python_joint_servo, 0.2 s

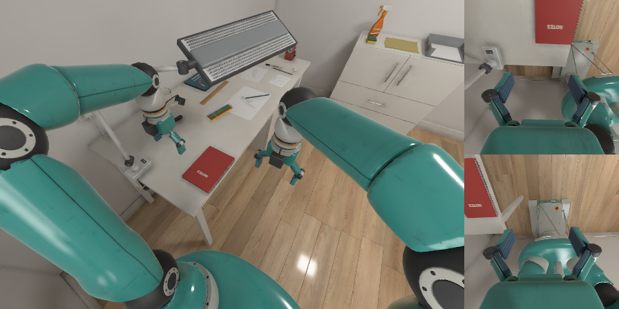R joints -43 40 80 -15 75 49, 430 85 249, 0 0 -100, 0 -100 0, 96. L joints 25 0 105 -20 67 -19, 351 426 240, 0 0 -100, 0 -100 0, 96. Torso joints 466. Camera 125 40 696, 52 33 -79, 53 -85 0
right.servo_j([-0.753, 0.691, 1.393, -0.261, 1.311, 0.852])
right.gripper.move(0.096)
left.servo_j([0.438, 0.002, 1.837, -0.344, 1.171, -0.324])
left.gripper.move(0.096)
torso.move(0.466)

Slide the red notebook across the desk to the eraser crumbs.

right.servo_j([-0.755, 0.690, 1.376, -0.260, 1.329, 0.850])
left.servo_j([0.433, -0.003, 1.827, -0.342, 1.187, -0.325])
torso.move(0.441)
